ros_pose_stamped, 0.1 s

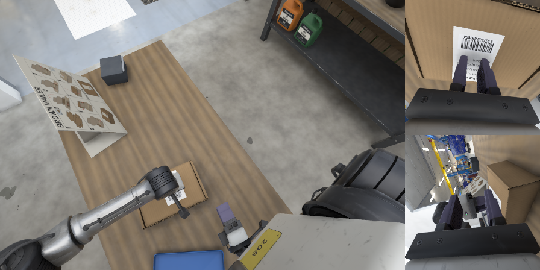R 151 -83 969, 93 -32 -17, -17 6 -98, 40. L 326 0 913, 0 0 -100, 32 95 0, 20. Base. Head -43 69. Camera 201 -38 1616, 27 -25 -93, -68 -73 0
right_pose: {position: {x: 0.1509, y: -0.0835, z: 0.9692}, orientation: {x: -0.446, y: 0.623, z: -0.522, w: 0.374}}
right_gripper: {position: 0.0396}
left_pose: {position: {x: 0.3263, y: 0.0002, z: 0.9127}, orientation: {x: 0.161, y: 0.987, z: -0.001, w: 0.002}}
left_gripper: {position: 0.0200}
base: {forward: 0.0000, left: 0.0000, turn_left: 0.000}
head: {pan: -0.749, tilt: 1.196}

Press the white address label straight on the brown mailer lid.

right_pose: {position: {x: 0.1507, y: -0.0835, z: 0.9691}, orientation: {x: -0.446, y: 0.623, z: -0.522, w: 0.374}}
left_pose: {position: {x: 0.2979, y: 0.0108, z: 0.9103}, orientation: {x: 0.161, y: 0.987, z: 0.000, w: 0.001}}
base: {forward: 0.0000, left: 0.0001, turn_left: 0.000}
